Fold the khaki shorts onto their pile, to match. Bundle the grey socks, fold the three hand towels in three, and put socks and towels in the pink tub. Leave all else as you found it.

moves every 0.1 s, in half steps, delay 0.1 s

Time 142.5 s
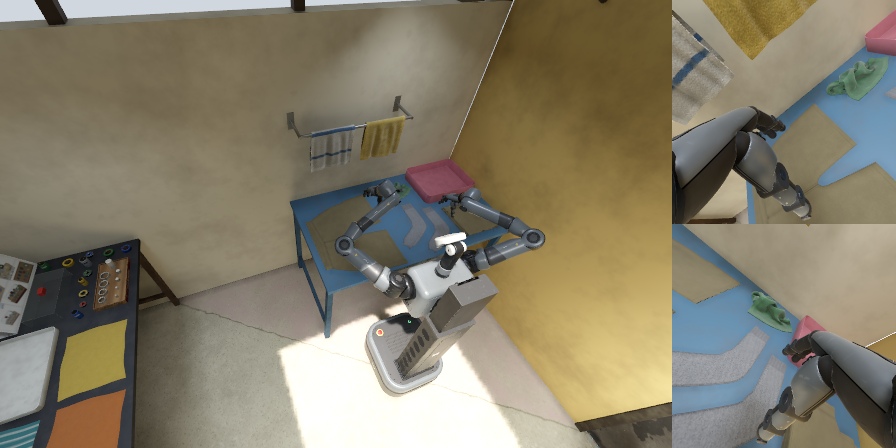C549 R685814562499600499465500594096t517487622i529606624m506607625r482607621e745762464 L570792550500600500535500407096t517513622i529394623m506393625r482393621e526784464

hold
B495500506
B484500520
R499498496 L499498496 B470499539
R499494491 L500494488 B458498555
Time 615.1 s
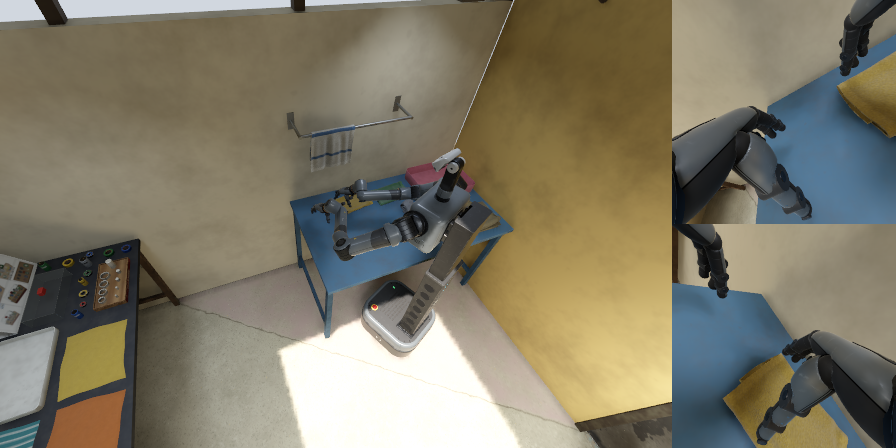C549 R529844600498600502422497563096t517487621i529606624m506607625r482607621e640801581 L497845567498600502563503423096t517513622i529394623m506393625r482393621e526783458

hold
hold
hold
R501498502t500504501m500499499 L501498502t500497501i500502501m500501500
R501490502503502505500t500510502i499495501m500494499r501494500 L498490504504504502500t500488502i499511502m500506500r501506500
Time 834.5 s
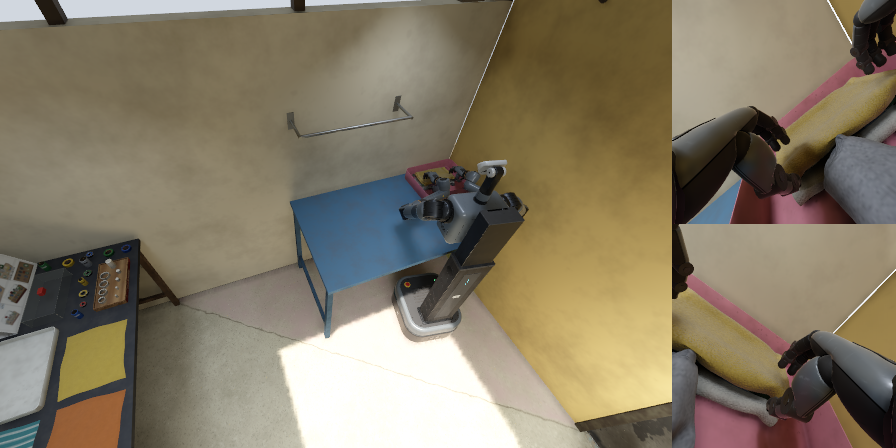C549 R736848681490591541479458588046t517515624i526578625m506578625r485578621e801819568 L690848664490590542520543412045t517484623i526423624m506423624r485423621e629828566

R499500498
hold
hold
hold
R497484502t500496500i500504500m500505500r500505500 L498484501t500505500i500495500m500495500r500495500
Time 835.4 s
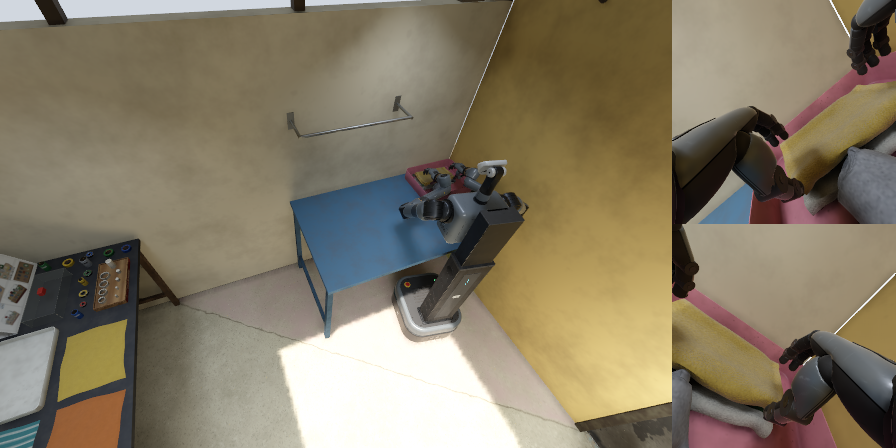C549 R733839681491591540480459589070t517504624i527590625m506590625r484590621e801817571 L688840665491591540520541411069t517496624i528410625m506410624r484410621e629827568

R474456493497498499500t500486498i501513498m500514500r499514500 L477456494497500499500t500514498i501490499m500486500r499487500e481488508
R472464490497498499500 L467464490494498499500i501494499r499491500
R468470487496498498500 L460468486494498499500i501495499
R464472485496498498500 L451472480494498499500
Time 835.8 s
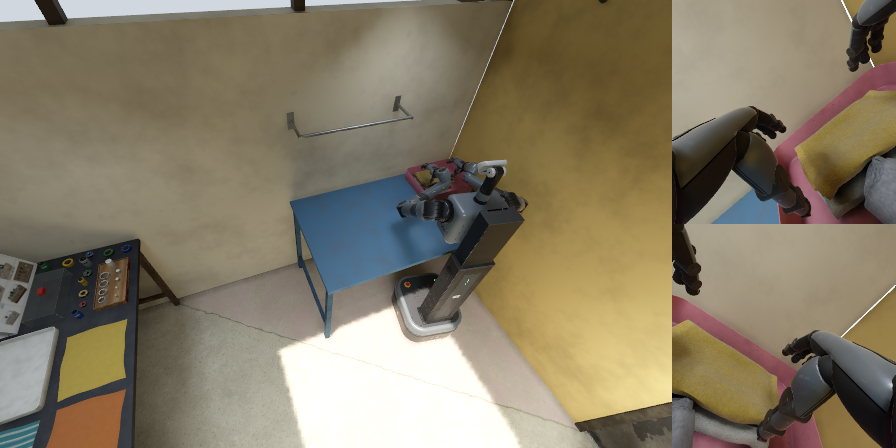C549 R728830679491592538479461589096t517488622i529605623m506606625r482606621e801814576 L682830663491592537522538410096t517512622i529396624m506394625r482394621e625825569

R460474483496498501500e490490521 L444474477
R456478481496498501500 L439476475496500501500
R455478482497498499500 L433478474494498499500
R454482480497498499500 L429480472494498499500e454500473
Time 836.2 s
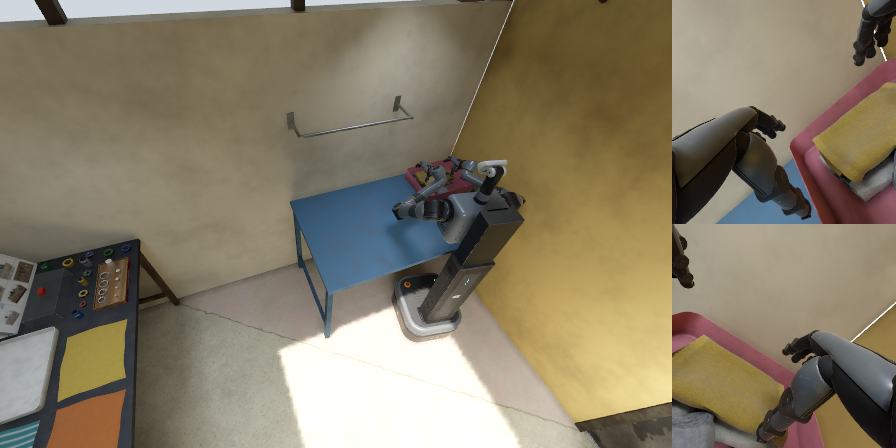C549 R719825675491593535477463590096t517487622i529606623m506606625r482607621e798812581 L670825658492594534522535409096t517513622i529394623m506394624r482393621e618825565

R453482478496498498500 L428482470494498499500e452498470
R451484477496498498500 L430484469494498499500
R453486478497498499500 L431486471
R453490478496496501500 L434488472496498501500
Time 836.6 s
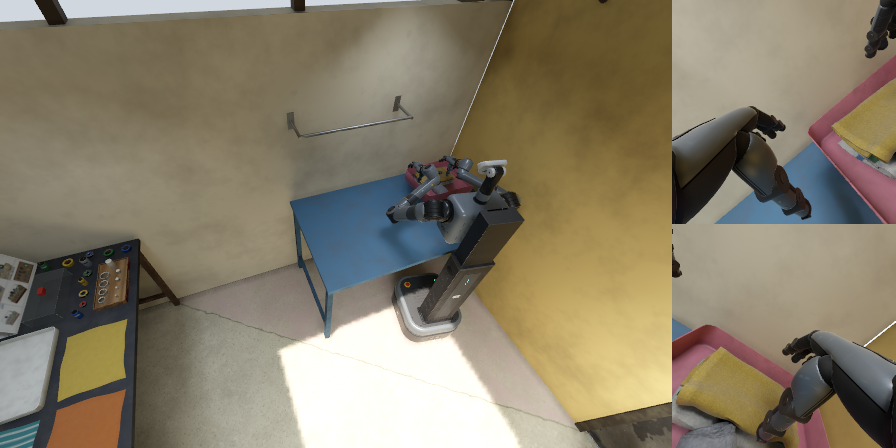C549 R708821670491594533475466591096t517487622i529606623m506606625r482607621e793813586 L654821651493595531524531408096t517513622i529394623m506393624r482393621e608826558

R453490478 L437490472494498499500
R451492477496498498500 L439492473494498499500
R451492477496498498500 L439492473496498501500
R451492477494496499500 L442492473496496501500e468494466
